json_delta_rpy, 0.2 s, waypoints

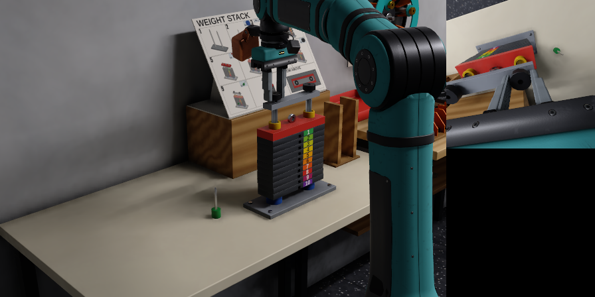R 640 -230 303, 0 0 -100, -4 100 0, 33. Camera -451 761 719, 75 -57 -35, -61 -79 -3

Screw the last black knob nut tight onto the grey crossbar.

{"arm": {"position": {"x": -2.0, "y": 0.1, "z": 0.7}, "rotation": {"roll": 0.0, "pitch": 0.1, "yaw": -35.5}, "grip": 0.01}}
